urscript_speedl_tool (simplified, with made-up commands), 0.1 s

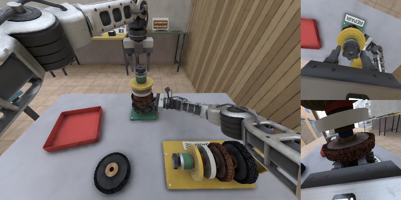R -43 408 454, -98 0 18, 18 0 98, 30. L -46 210 454, 0 100 0, 100 0 8, 60. Base. Head 0 42. Camera 512, 0 67 75, 100 0 0

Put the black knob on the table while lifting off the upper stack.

right: speedl(in_tool([0.000, 0.000, 0.000, 0.00, 0.00, 0.00]), a=5)
right: rq_move(255)
left: speedl(in_tool([0.000, 0.000, 0.000, 0.00, 0.00, -0.17]), a=5)
left: rq_move(148)
set_base([0.000, 0.000, 0.00])
set_head([0.00, 0.00])
